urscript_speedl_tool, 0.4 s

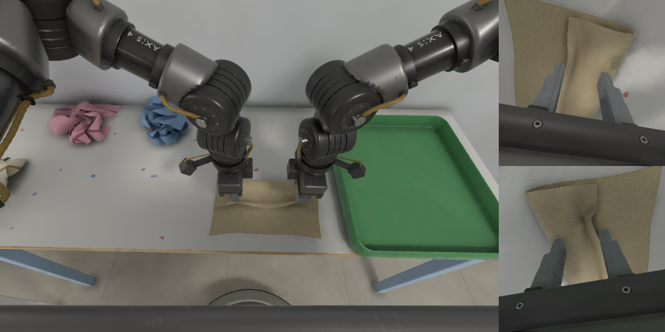R 123 512 288, -3 100 6, -2 6 -100, 40. L -34 511 292, 4 100 5, 2 -6 100, 40. Base. Head 0 55. Camera 570, 0 82 57, 100 0 0

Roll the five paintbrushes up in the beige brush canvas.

speedl(in_tool([-0.013, -0.056, -0.019, -0.48, -0.18, 0.03]), a=5) # right
rq_move(105) # right
speedl(in_tool([-0.011, 0.056, -0.019, 0.47, -0.16, -0.03]), a=5) # left
rq_move(105) # left
set_base([0.000, 0.000, 0.000])
set_head([0.00, 0.00])
